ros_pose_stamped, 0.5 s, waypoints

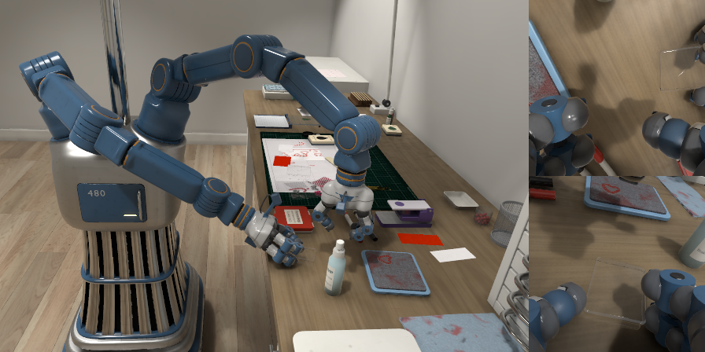R 463 472 776, 29 86 -42, 95 -23 19, 39, tips 0 -33 115, 15 26 117, -16 31 118. L 485 574 843, 0 0 -100, -38 -93 0, 33, tips 0 29 108, 15 -27 109, -15 -27 109. Camera 1245 309 1345, -89 10 -44, 8 99 5
right_pose: {position: {x: 0.4631, y: 0.4721, z: 0.7761}, orientation: {x: -0.628, y: -0.563, z: -0.468, w: 0.264}}
right_gripper: {position: 0.0394}
right_thumb: {thumb_x: 0.0000, thumb_y: -0.0332, thumb_z: 0.1154}
right_index: {index_x: 0.0151, index_y: 0.0261, index_z: 0.1165}
right_middle: {middle_x: -0.0155, middle_y: 0.0314, middle_z: 0.1177}
left_pose: {position: {x: 0.4854, y: 0.5736, z: 0.8425}, orientation: {x: -0.981, y: 0.193, z: -0.002, w: 0.000}}
left_gripper: {position: 0.0333}
left_thumb: {thumb_x: 0.0000, thumb_y: 0.0287, thumb_z: 0.1084}
left_index: {index_x: 0.0153, index_y: -0.0274, index_z: 0.1095}
left_middle: {middle_x: -0.0153, middle_y: -0.0270, middle_z: 0.1094}

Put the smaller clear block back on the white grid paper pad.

right_pose: {position: {x: 0.4631, y: 0.4721, z: 0.7760}, orientation: {x: -0.628, y: -0.563, z: -0.468, w: 0.264}}
right_gripper: {position: 0.0248}
right_thumb: {thumb_x: 0.0000, thumb_y: -0.0303, thumb_z: 0.1150}
right_index: {index_x: 0.0150, index_y: 0.0268, index_z: 0.1166}
right_middle: {middle_x: -0.0146, middle_y: 0.0247, middle_z: 0.1159}
left_pose: {position: {x: 0.4854, y: 0.5738, z: 0.8424}, orientation: {x: -0.981, y: 0.194, z: -0.002, w: 0.000}}
left_gripper: {position: 0.1146}
left_thumb: {thumb_x: 0.0000, thumb_y: 0.0703, thumb_z: 0.1163}
left_index: {index_x: 0.0153, index_y: -0.0699, index_z: 0.1173}
left_middle: {middle_x: -0.0153, middle_y: -0.0697, middle_z: 0.1175}
